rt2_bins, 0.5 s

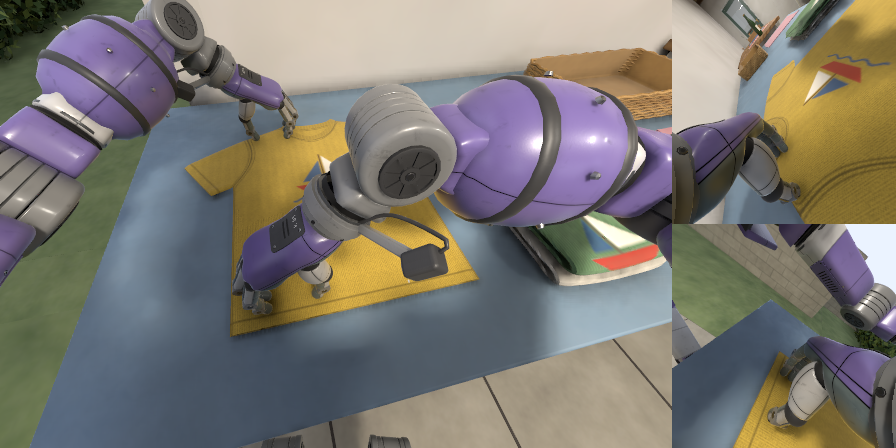R 332 56 17, 0 1 -100, -22 97 1, 50, tips 15 14 124, 21 79 125, 4 79 125, -12 80 122. L 693 138 17, 20 5 -98, -23 97 0, 49, tips 15 -15 124, 21 -79 125, 4 -80 125, -12 -80 122. Base. Head 0 52. Camera 206 0 325, 62 0 -79, 0 -100 0

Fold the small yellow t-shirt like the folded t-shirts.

0 128 128 125 128 128 128 122 129 129 128 128 127 128 128 128 128 128 126 128 129 128 125 128 128 128 124 128 127 128 128 129 128 128 128 128 128 129 128 128 128 128 128 128
